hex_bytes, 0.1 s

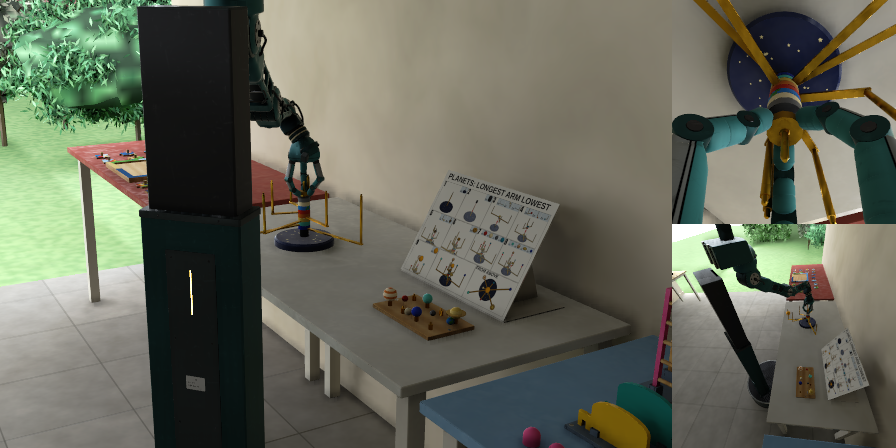R -92 609 2444, 0 100 -1, -90 0 44, 23, tips 0 -19 150, 17 10 150, -17 10 151. Base. Camera 769, 0 28 96, 100 0 0

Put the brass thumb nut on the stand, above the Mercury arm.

8018017E97F78047EADCE8007B882185C82E82979F82D828800800800
